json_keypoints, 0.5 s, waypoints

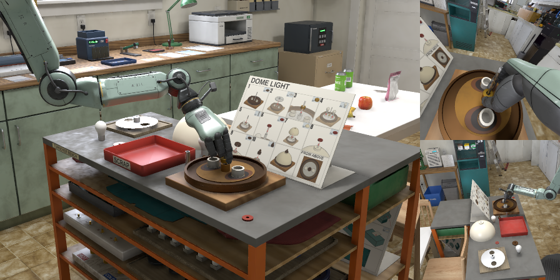R 651 -157 92, 33 3 -94, 8 -100 0, 11, tips 20 34 148, 21 76 149, 8 53 77, -13 50 69. Base. Camera 147 -1456 606, 32 90 -31, 94 -34 -1
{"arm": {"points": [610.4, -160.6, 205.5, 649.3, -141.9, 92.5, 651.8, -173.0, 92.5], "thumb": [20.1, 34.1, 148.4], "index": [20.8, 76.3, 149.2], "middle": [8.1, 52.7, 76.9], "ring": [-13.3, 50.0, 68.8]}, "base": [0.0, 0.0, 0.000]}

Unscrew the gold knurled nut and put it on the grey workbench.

{"arm": {"points": [617.9, -183.4, 205.9, 645.5, -151.5, 93.1, 657.1, -167.8, 93.1], "thumb": [20.9, 47.2, 144.5], "index": [22.3, 65.4, 146.2], "middle": [8.1, 53.1, 76.3], "ring": [-13.8, 51.4, 67.8]}, "base": [0.1, 0.0, 0.000]}
